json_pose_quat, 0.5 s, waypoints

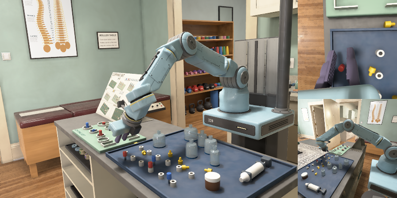R 721 8 77, 10 -56 -82, -98 -18 0, 21. Base. Camera 1108 762 373, -55 -81 -18, -82 57 -6
{"arm": {"position": [0.721, 0.008, 0.077], "rotation": [0.192, 0.732, -0.612, 0.230], "gripper": 0.021}, "base": [0.000, 0.000, 0.000]}

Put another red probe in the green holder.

{"arm": {"position": [0.724, 0.072, 0.077], "rotation": [0.192, 0.731, -0.614, 0.230]}}
